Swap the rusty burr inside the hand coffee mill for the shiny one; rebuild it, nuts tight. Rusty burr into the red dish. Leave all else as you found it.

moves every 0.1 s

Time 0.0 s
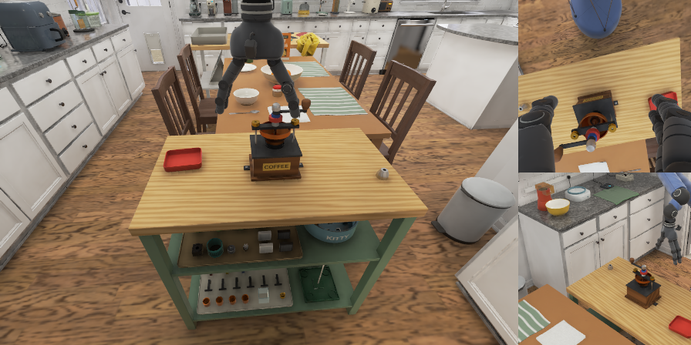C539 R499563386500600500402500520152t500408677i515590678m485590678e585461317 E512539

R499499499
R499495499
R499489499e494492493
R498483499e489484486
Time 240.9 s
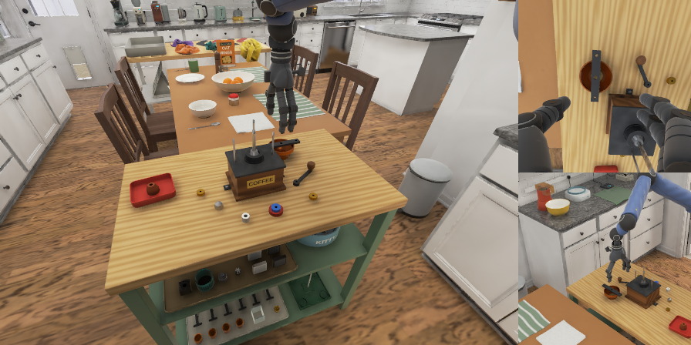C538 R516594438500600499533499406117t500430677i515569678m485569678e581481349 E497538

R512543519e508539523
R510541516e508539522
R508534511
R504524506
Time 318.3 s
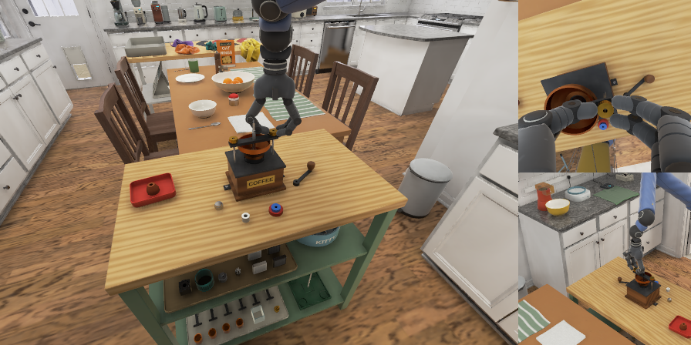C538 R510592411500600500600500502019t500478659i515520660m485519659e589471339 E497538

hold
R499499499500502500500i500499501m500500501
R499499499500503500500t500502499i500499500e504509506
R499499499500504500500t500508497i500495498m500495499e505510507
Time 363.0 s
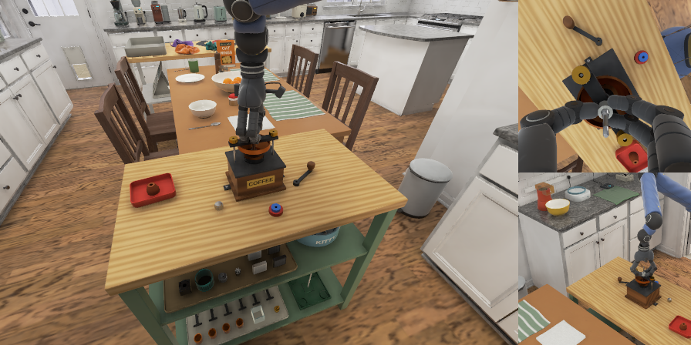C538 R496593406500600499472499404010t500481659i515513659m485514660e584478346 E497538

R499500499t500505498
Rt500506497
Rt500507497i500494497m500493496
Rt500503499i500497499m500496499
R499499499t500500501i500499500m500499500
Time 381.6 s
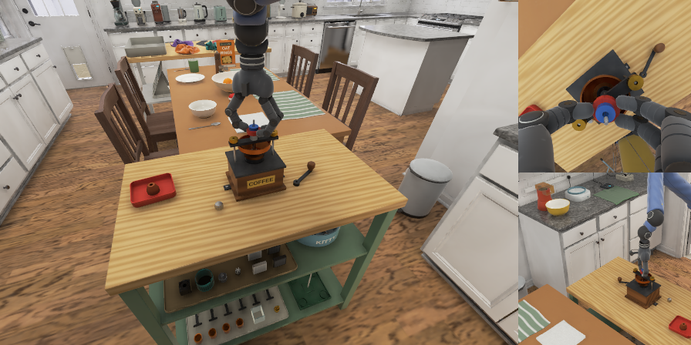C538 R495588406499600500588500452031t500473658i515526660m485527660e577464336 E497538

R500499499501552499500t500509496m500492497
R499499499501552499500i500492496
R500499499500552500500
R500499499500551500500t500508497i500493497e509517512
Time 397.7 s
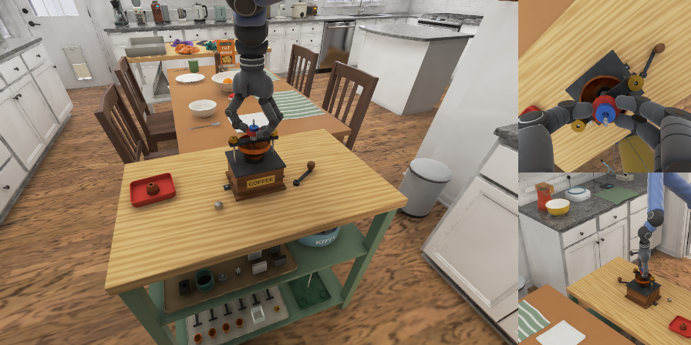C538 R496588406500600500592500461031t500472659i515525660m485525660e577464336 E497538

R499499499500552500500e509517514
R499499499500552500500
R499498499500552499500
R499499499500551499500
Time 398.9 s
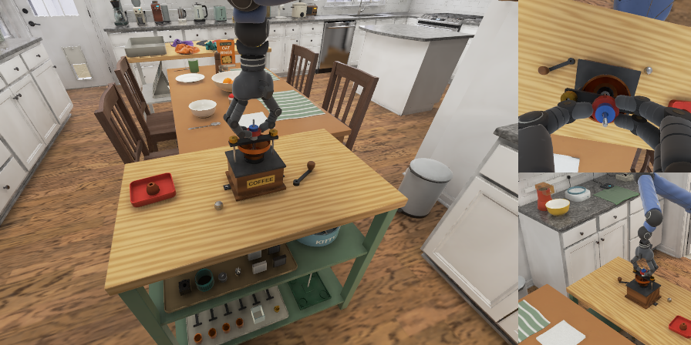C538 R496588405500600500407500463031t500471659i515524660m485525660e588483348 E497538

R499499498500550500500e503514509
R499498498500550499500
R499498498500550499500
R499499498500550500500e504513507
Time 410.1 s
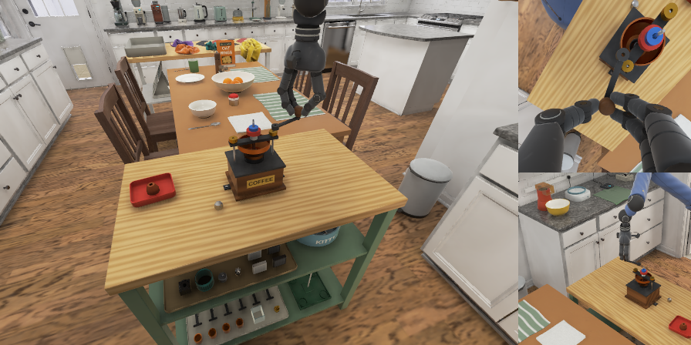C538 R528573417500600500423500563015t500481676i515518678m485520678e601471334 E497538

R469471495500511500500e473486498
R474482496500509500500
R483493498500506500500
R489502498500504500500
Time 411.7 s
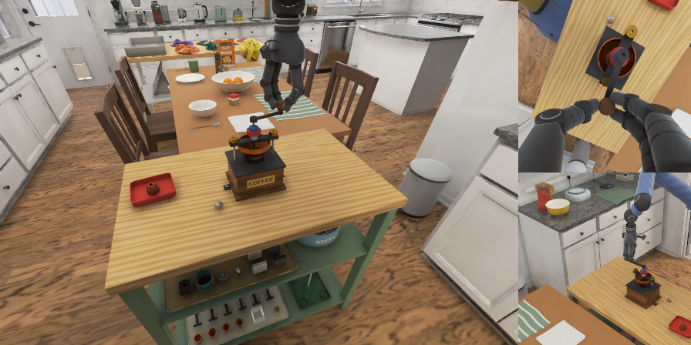C538 R516569415499600500433500574015t500481676i515518678m485520678e594469336 E497538

hold
hold
hold
R499502498
R499506499
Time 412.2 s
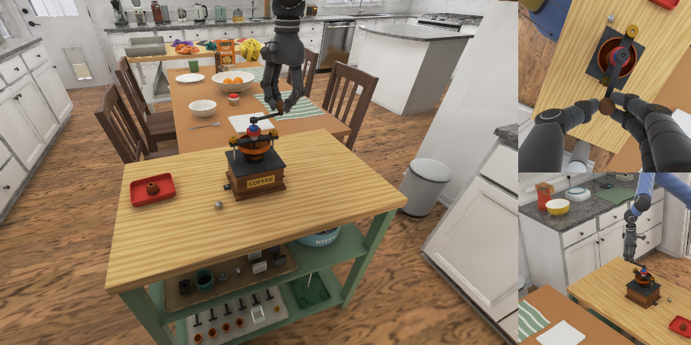C538 R516571415499600500433500574015t500481676i515518678m485520678e594470336 E497538

R499508499
R499507499
R499504499
R499502499501500500500
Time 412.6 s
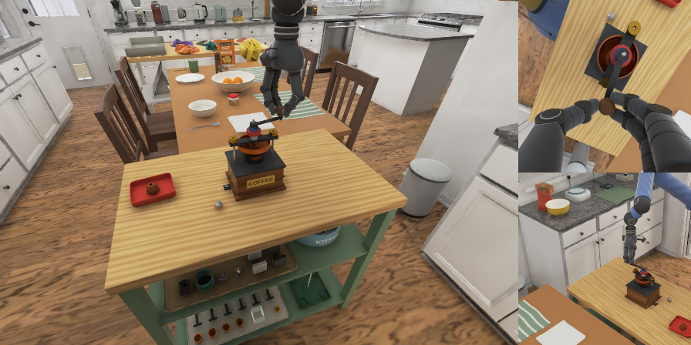C538 R516574415499600500432499574015t500481676i515518678m485520678e595471337 E497538

hold
R500499498
hold
hold
Rt500515494i500488495m500487495
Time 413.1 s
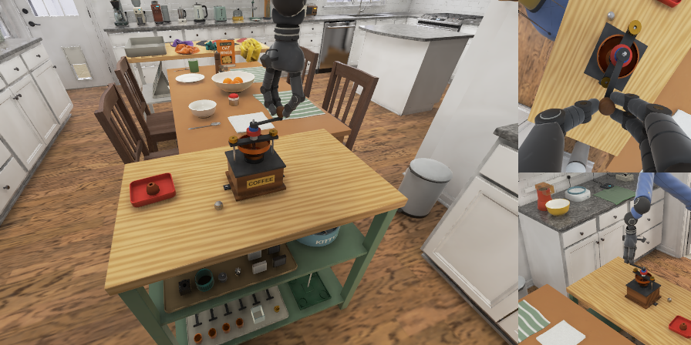C538 R516574415499600501432499574015t500481676i515518678m485520678e596472337 E497538

Rt500504500i500499500m500496499
Rt500478508i500520506m500517505
Rt500453508i500556505m500549506
Rt500436500i500558503m500556503
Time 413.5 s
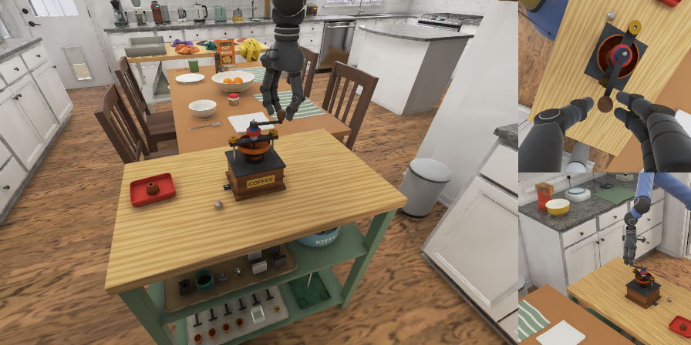C538 R516574415499600500432499574056t500460684i515540684m485538684e596472337 E497538

Rt500455496i500541497m500543498
Rt500473493i500526493m500528493
Rt500488496i500515495m500517495
Rt500492497
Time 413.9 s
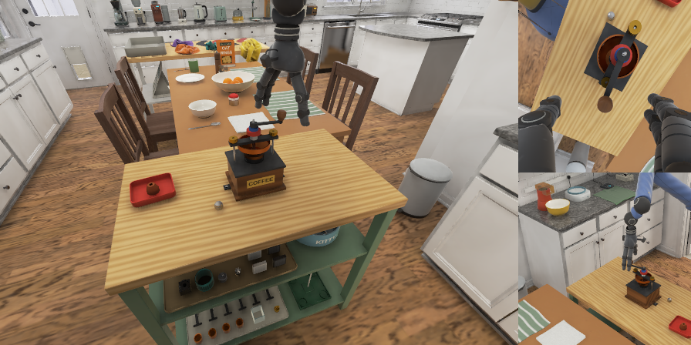C538 R516574415499600500432499574152t500412678i515587679m485586680e596472337 E497538

R499498499t500500498i500499498m500499498e497499500
R499491499t500510499i500489499m500490499e496496498
R498484498500499500500t500511499i500489499m500490499e495494497
R496479497500496500500t500511500i500489500m500489500e494492495
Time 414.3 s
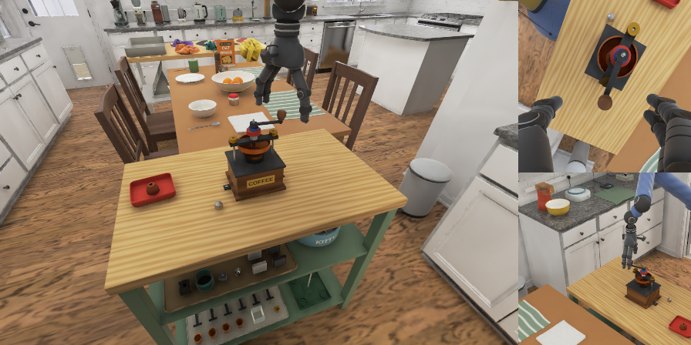C538 R516571415499600500432499573138t500418677i515579678m485579678e594470336 E497538

R494479495500491500500t500508500i500488500m500488500e492490494
R488480489500482500500t500507500i500487500m500488500e489487492
R481481484500471500500t500506500i500488500m500489500e485484490
R475483479500460499500t500506500i500488500m500488500e482482488
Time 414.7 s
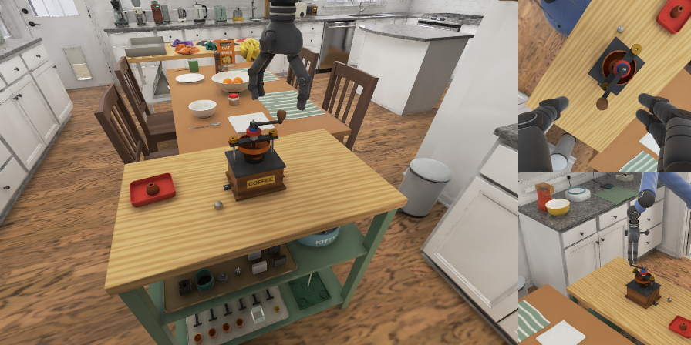C538 R511563411499600500415499553115t500428677i515565678m485566678e590463331 E497538

R471487476500453500500t500507500i500488500m500488500e480482487
R469493474500450500500t500508499i500488500m500488500e480483488
R470497474500450500500t500509499i500488498m500488499e481485489
R470502474500450500500t500509500i500488493m500488494e481487491
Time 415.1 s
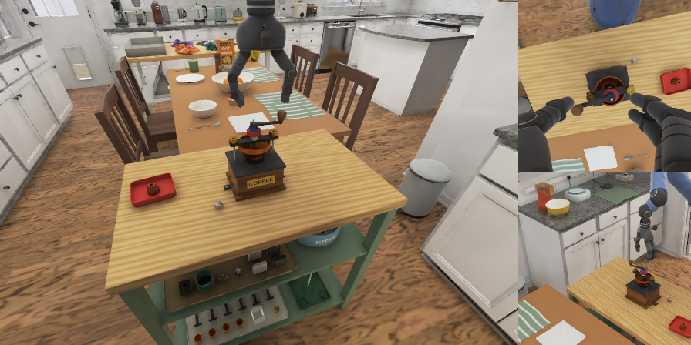C538 R499560401500600500401500483091t500437676i515550677m485551678e582455325 E497538

R470508474500450500500t500510500i500488488m500488489e482490492
R469514474499450500500t500510500i500487485m500487484e482493495
R470519474499450501500t500510499i500489489m500489488e482495497
R470528475500451501500t500512491i500491494m500490493e482498501
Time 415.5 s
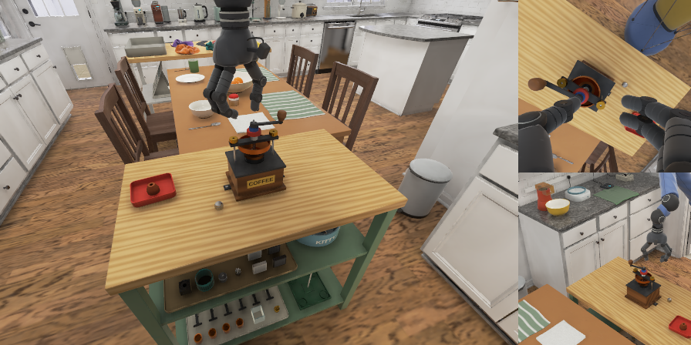C538 R487566390501600499440500420061t500449676i515533662m485534662e573450322 E497538

R472535475500453501500t500512486i500498498m500497498e482502505
R475541477500458501500t500512484i500497499m500496499
R478545481500464501500t500510490i500498500
R482548485500471501500t500508496m500498500
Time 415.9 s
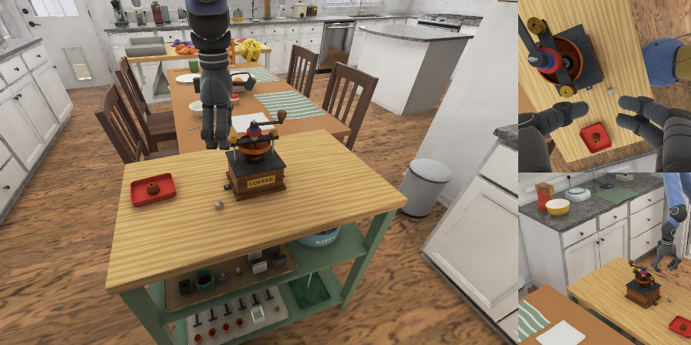C538 R476583381501600500499500400040t500466659i515529660m485528660e564452325 E497538

R486550488500477501500t500499504i500499500m500499500e482516520
R489552490500482501500t500499503i500495498m500495498
R491552492500486501500t500499499i500499500m500499500
R494552494500490500500t500502497m500501501e492533532
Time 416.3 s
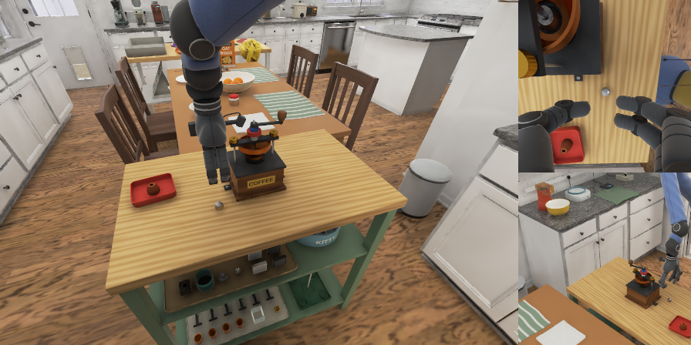C538 R471606377500600500528499404036t500467661i515526659m485525659e557460334 E497538

R496550496501494500500t500504497i500502501m500502501e498538535
R497541497501497501500
R498529497500498501500
R499517497500499500500t500501500
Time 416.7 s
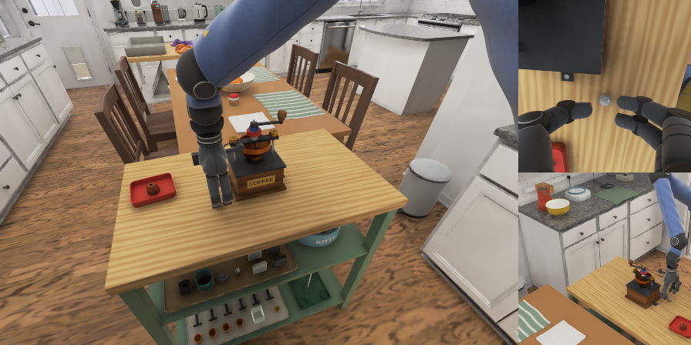C538 R470624376500600500534500406034t500470658i515527660m485527660e555473345 E497538

R499508498
hold
hold
hold
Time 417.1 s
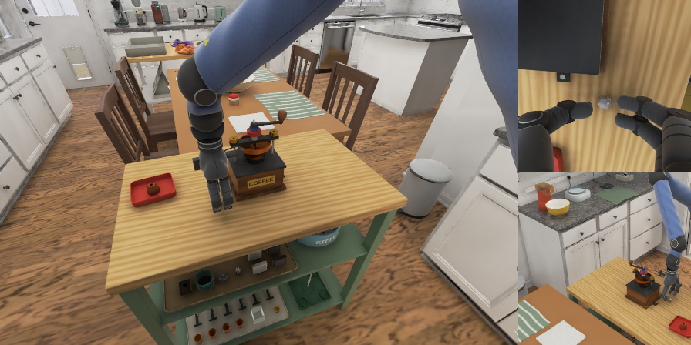C538 R470627376500600500534500406034t500471658i515527660m485527660e555474346 E497538

R498505500
R497511500
R498515500
R499515500
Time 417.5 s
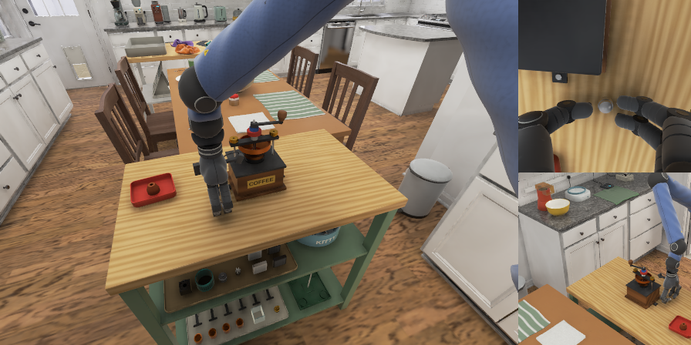C538 R470632376500600500534500406034t500471658i515527660m485527660e553477348 E497538

R499511499
R499506499e502510507
Re504508506
hold
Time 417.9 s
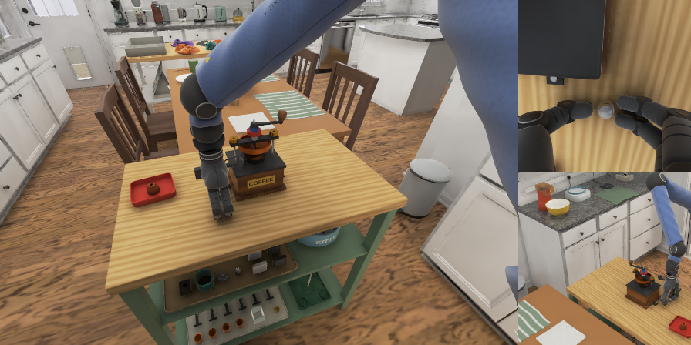C538 R469635376500600500534500406034t500471658i515527660m485527660e554480351 E497538

hold
hold
Rt500508500i500492500m500492500
Rt500512500i500488500m500488500
Rt500511500i500488500m500488500
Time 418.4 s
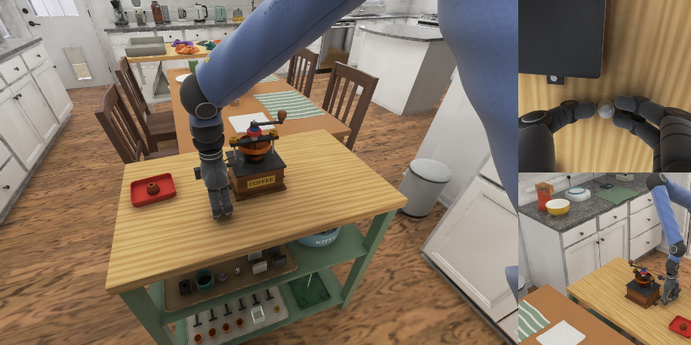C538 R469635376500600500534500406021t500477658i515521660m485521660e554480351 E497538

Rt500508500i500495500m500495500
Rt500496499i500500499m500499499
Rt500499497i500497497m500496497
Rt500503496i500494497m500493496
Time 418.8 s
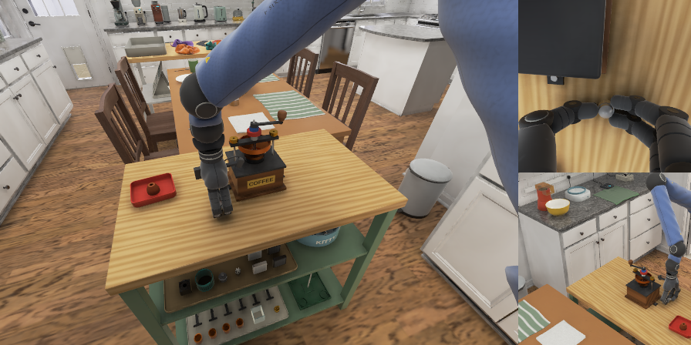C538 R469635376500600500534500406016t500478658i515517660m485517660e554480351 E497538

Rt500506496i500494497
R500495499t500508497i500494498m500493497
R500488499i500494498
R500476500500498500500m500492497
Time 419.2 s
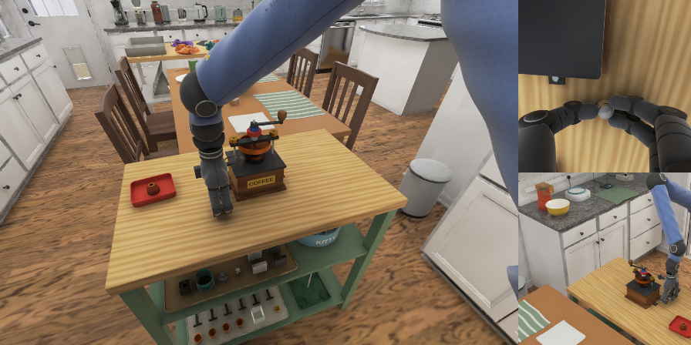C538 R470633376500600500534500406014t500480657i515516660m485516660e554479350 E497538

R500463501500496500500
R502453503500492500500i500493497e508473479
R505449506500486500500e508469474
R508447509500479500500
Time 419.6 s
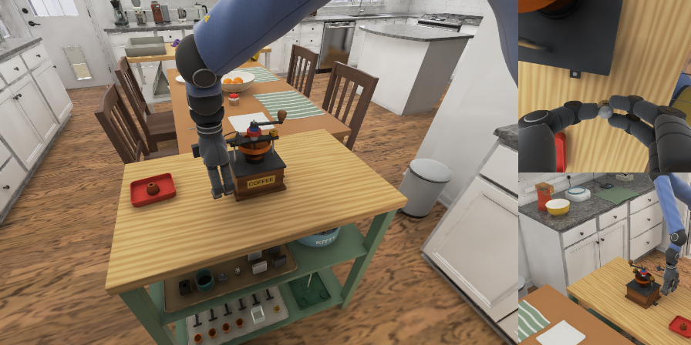C538 R471614378500600500546500411013t500480657i515516660m485516660e558468341 E497538

R510449512500473500500
R513452514500467499500
R515454517500462499500e500472470
R516458518500458500500e497473470
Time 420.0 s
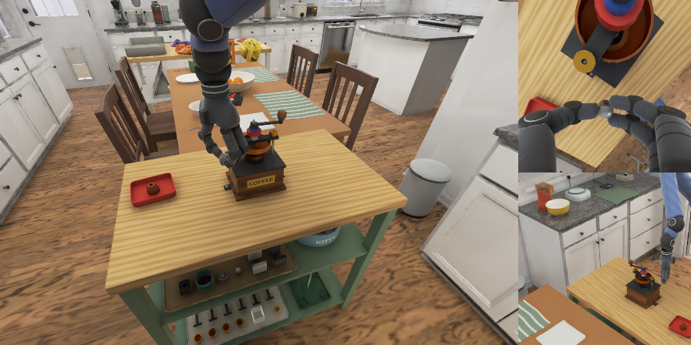C538 R477594384500600500582500442013t500480657i515516660m485516660e561455328 E497538

R517463519500456500500e495477473
R517468519500455500500e493482477
R517473519500454500500e490485479
R517476520500454500500
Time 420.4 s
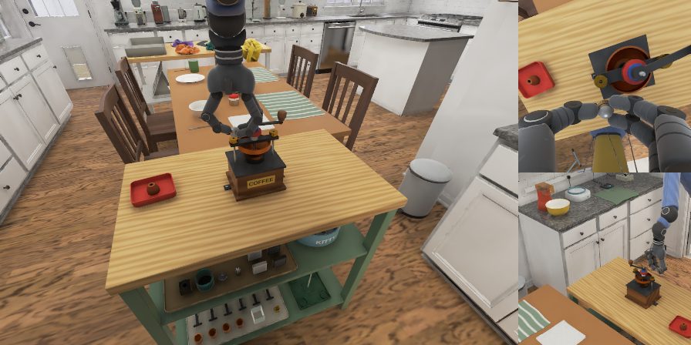C538 R484580393500600500600500505013t500480657i515516660m485516660e559445316 E497538

R517480519500456499500
R517484518500458499500
R516489517500459500500e499500500
R515492517500461500500e510506509
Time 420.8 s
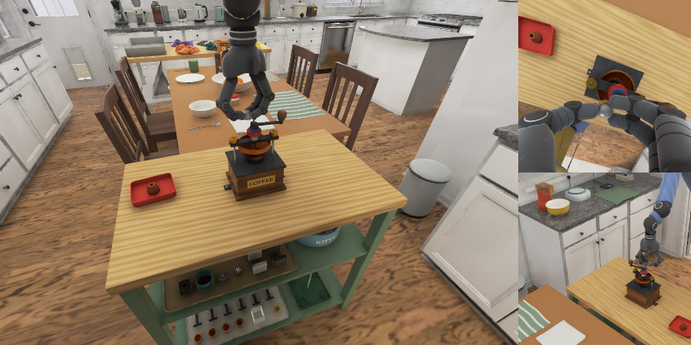C538 R491574400500600500581500558013t500480657i515516660m485516660e556442311 E497538

R512499513500469500500e510508512
R507503507501481500500e505507510
R502505502501491499500e503506509
R499504499e504507510
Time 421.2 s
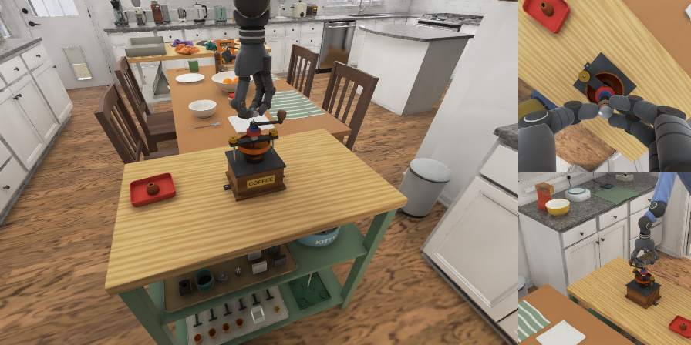C538 R496574405500600500552500585013t500480657i515516660m485516660e559444315 E497538

R499502499500499500500
hold
Rt500506498m500491495
hold
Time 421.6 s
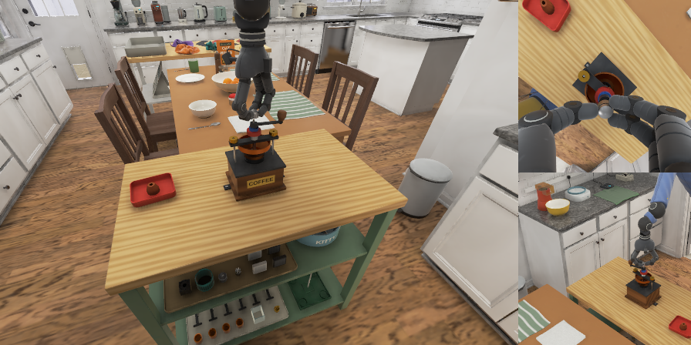C538 R496575405500600500551500586013t500480657i515516660m485516660e561445316 E497538

hold
hold
R498501499
R498504499e504507510
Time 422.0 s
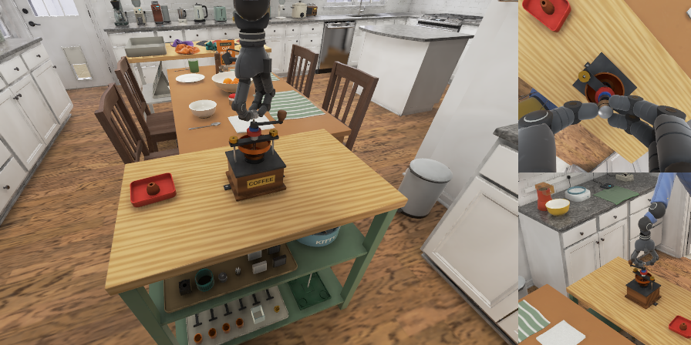C538 R496575405500600500551500586013t500480658i515515660m485516660e560445316 E497538

R498506499e508510513
R499507499e508510513
R499505499e506509512
R499504498e506508511
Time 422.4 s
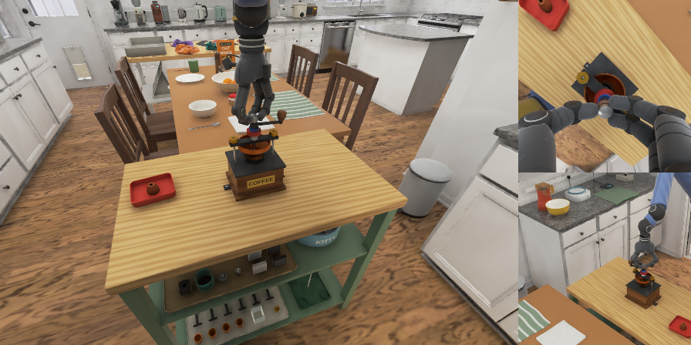C538 R496578405500600500551500586013t500480658i515515660m485516660e564449320 E497538

Re503506508
hold
hold
R498500498500510500500t500511495i500490495m500488493e508509510
